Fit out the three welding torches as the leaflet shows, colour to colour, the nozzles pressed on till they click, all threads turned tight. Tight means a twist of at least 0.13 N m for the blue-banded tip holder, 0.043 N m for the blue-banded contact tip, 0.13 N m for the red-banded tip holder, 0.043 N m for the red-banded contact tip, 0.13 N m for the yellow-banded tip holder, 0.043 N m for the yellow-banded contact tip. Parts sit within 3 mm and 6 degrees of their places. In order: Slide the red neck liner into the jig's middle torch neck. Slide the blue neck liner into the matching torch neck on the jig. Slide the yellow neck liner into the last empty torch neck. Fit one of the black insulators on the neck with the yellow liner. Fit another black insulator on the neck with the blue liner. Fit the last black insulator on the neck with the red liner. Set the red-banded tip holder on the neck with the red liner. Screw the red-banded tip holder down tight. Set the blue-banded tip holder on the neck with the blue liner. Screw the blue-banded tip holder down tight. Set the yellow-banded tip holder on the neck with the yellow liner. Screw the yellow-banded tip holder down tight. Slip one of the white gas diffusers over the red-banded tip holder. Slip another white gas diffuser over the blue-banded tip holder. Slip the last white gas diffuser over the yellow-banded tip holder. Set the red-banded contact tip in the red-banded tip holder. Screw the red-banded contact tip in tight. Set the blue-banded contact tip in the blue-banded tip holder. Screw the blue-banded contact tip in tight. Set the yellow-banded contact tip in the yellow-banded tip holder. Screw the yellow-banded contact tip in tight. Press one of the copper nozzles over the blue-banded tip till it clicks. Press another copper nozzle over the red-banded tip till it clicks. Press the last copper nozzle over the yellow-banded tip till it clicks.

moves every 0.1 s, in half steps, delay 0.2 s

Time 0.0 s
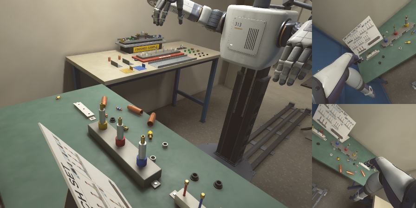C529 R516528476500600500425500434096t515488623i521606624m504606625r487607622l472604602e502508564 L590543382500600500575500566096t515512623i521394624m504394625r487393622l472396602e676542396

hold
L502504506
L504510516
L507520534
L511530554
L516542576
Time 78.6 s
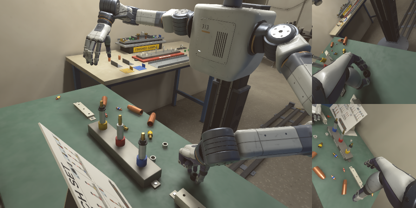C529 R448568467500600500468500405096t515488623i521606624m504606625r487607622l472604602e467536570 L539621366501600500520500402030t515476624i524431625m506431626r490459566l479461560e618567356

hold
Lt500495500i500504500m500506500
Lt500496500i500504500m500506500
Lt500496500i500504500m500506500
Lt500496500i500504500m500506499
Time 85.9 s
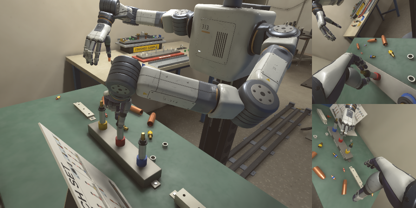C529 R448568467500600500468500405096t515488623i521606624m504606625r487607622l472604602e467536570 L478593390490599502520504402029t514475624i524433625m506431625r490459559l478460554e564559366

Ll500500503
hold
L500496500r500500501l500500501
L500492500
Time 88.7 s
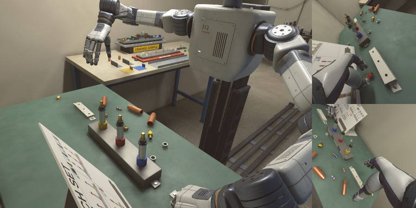C529 R448568467500600500468500405096t515488623i521606624m504606625r487607622l472604602e467536570 L528615321496600496570500429029t514476624i524432626m506431625r490460566l479461559e607563354

L500502500
hold
hold
hold
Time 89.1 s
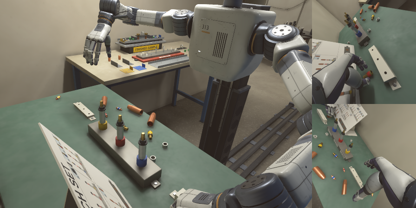C529 R448568467500600500468500405096t515488623i521606624m504606625r487607622l472604602e467536570 L528616320495600495571500429029t514476624i524432626m506431625r490460566l479461559e606563354

L500504500
L500512500
L500520500
L500526500e498502502
L500522500
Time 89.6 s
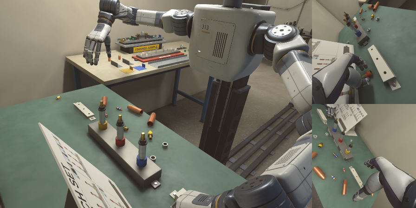C529 R448568467500600500468500405096t515488623i521606624m504606625r487607622l472604602e467536570 L528618320495600495571500429029t514476624i524432626m506431625r490460566l479461559e606564354

L500514500
L498508502
hold
L500500500
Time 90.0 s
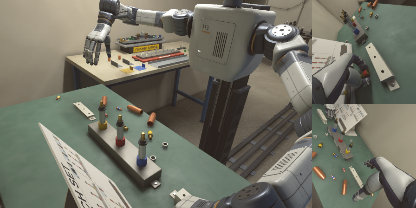C529 R448568467500600500468500405096t515488623i521606624m504606625r487607622l472604602e467536570 L528622320495600495571500429029t514476624i524432626m506431625r490460566l479461559e606564354

hold
Lt501495500i500506500m500504501
hold
Lt500495500i500507500m500505500
Lt500495500i500507500m500506500
Lt500496500i500507500m500506500
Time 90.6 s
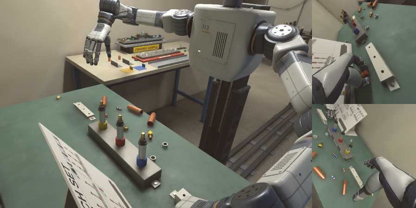C529 R448568467500600500468500405096t515488623i521606624m504606625r487607622l472604602e467536570 L528622320495600495571500429023t515472624i524436626m506434626r490460566l479461559e606564354

Lt500501500i500502499m500506500
Lt500496499i499504499m500502499
Lt501488497i499506498m500503498r500500498l500499499
Lt502481495i498508498m499505497r500500497l501500497
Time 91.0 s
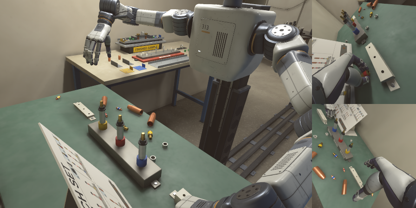C529 R448568467500600500468500405096t515488623i521606624m504606625r487607622l472604602e467536570 L528622320495600495571500429016t515471625i524441626m507439626r490460566l479461559e606564354

Lt502480494i498509497m499507497
Li498511496m499509496r500500497l501499497
Lr500500497l501499497
hold
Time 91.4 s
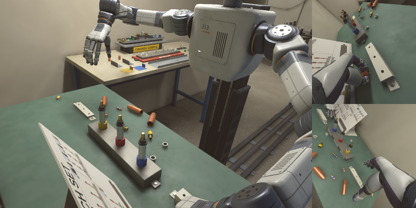C529 R448568467500600500468500405096t515488623i521606624m504606625r487607622l472604602e467536570 L528622320495600495571500429014t514469625i524441626m506440625r490460563l479461557e606564354

Lr500500497l500500498
hold
L500498500r500499497l500500498
L500492500
L500482500
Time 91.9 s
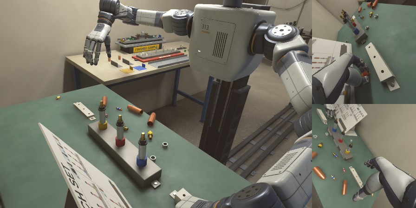C529 R448568467500600500468500405096t515488623i521606624m504606625r487607622l472604602e467536570 L528622320495600495571500429013t514469625i524442626m506440625r491460559l479460553e606564354

L500458500t503481494r499499498l500499499
L500432500
L498406504498500502500
L492392514494502504500
